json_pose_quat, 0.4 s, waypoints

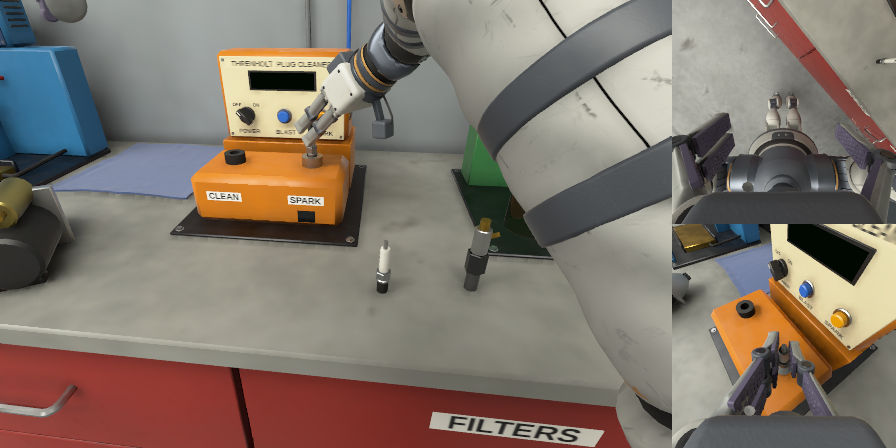R 606 -396 159, 76 13 -64, 18 -98 0, 12. L 281 -5 322, 0 0 -100, 0 -100 0, 120. Camera 109 -56 323, 68 -54 -50, -62 -79 0
{"right": {"position": [0.606, -0.396, 0.159], "rotation": [0.037, -0.902, -0.080, -0.422], "gripper": 0.012}, "left": {"position": [0.281, -0.005, 0.322], "rotation": [0.000, 1.000, 0.000, 0.001], "gripper": 0.120}}

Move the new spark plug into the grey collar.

{"right": {"rotation": [0.038, -0.903, -0.080, -0.420], "gripper": 0.040}}
